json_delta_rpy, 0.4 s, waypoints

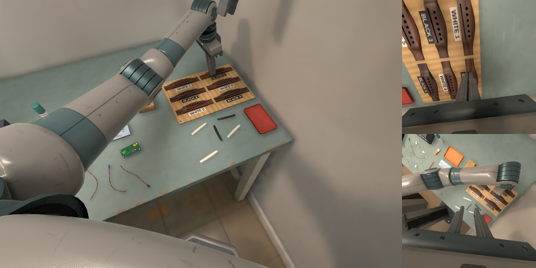R 653 119 371, -24 20 -95, 90 -31 -29, 30. L 818 185 29, 11 -12 -99, 72 69 0, 2. Camera 124 21 634, 52 16 -84, 29 -96 0

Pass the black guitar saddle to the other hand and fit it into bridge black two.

{"right": {"position": {"x": 0.5, "y": 0.2, "z": -0.5}, "rotation": {"roll": 0.0, "pitch": 0.1, "yaw": 0.0}}, "left": {"position": {"x": 0.4, "y": 0.4, "z": -3.2}, "rotation": {"roll": 0.3, "pitch": 0.1, "yaw": 0.0}, "grip": 0.09}}
